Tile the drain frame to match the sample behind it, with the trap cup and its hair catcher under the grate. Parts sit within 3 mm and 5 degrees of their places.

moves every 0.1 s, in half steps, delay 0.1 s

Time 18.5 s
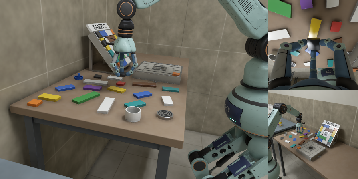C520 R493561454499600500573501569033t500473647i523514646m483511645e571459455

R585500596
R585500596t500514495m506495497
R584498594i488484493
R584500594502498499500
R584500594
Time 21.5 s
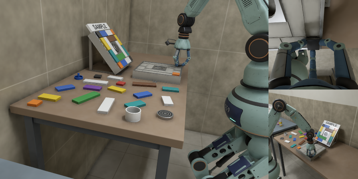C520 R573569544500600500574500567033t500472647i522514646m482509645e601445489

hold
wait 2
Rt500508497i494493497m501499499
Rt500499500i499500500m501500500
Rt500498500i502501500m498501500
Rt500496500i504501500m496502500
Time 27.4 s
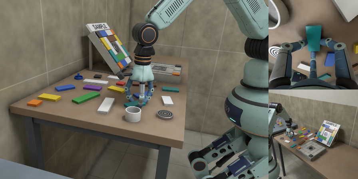C520 R509580420500600500493500600036t500475647i524515646m479512646e572461440

R501470502500496500500
R505446509500480500500t500511496i486490494m512494495
R509430522500464500500
R517430547500452500500t500513494i484488492m513493494
R526442568500442500500t500515494i481487491m515492493
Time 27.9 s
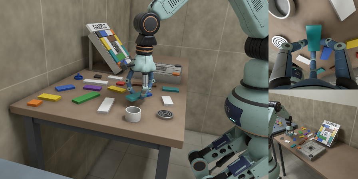C520 R510567424499600500474500597036t500475647i525515647m480512646e580453444

R528464578499438498500t500517492i479486489m517491491
R528482578501436497500t500516493
R529492575502436499500
R529496575502436499500i480485489m517491492
R528498573500438500500
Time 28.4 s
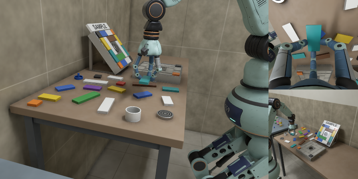C520 R517560443500600500428500570035t500475646i525515646m480512645e587446451

R527500571500438500500
R527500571502436499500
R527500571502436499500
R526500572500438500500
R526500572500438500500
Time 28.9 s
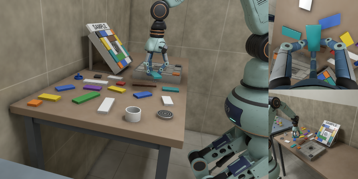C520 R525560465499600500401499512035t500475646i525514646m480512645e593442459

R529500575502436499500
R531500578502436499500
R532500585502438499500
R534502588502438499500
R532506585502444499500
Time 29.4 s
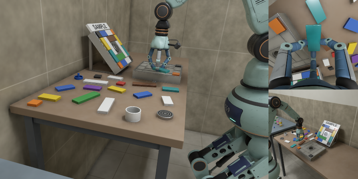C520 R532560484499600500409499460035t500475646i525514646m480512645e596441464

R528510573500456500500
R520516553502472499500
R511518530502488499500
R504512512502496499500
R501504502
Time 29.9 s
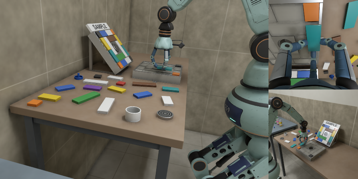C520 R539564501500600500428500431035t500475646i525514646m480512645e595443470

Ri480484489m516492493
hold
hold
hold
hold
R503506501500502504500
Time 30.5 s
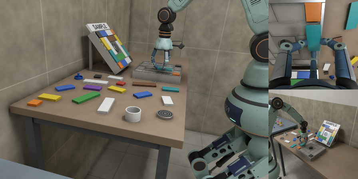C520 R539564502500600500428500431035t500475646i525514646m480512645e595443470

R503514501503504510500
R503518501
R502518499
R500512500
hold
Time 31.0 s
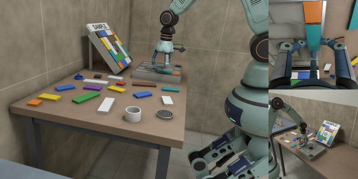C520 R539568502496600502427498432035t500475646i525514646m480512645e594443470

hold
R500500500t501517493m514492494
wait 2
Rt501512495i484488492m511494495
Rt500504499i494496498m504498499
Rt500499500i501500500m499501500
Rt500497500i502501500m497502500
Rt500496500i503502500m496502500
hold
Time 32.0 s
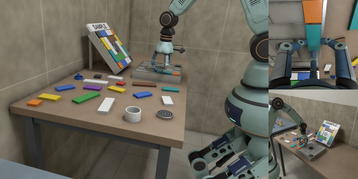C520 R539568502495600502427498432041t500472647i528515647m478514646e594443470

Rt500498500i501501500m497502500
Rt500499500i499500500m497501500
R500498500t500499500
R500488500498500496500
R500474496497500490500m499500501
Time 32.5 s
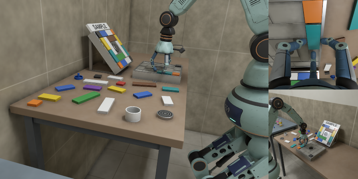C520 R539568502496600501427498432046t500469647i528516647m474515646e594443470

R501468475498496492500
R502468447499492498500
R508476419500488500500
R509488403500486500500
R510502396499484498500
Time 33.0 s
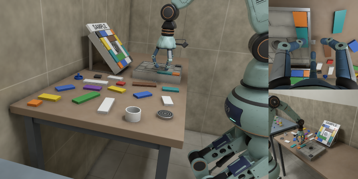C520 R540561488500600501432500427047t500469647i528516647m473516647e599440465

R509512399497484499500
R507526418498488501500
R505536439498490501500
R502538465
R502532486497498499500
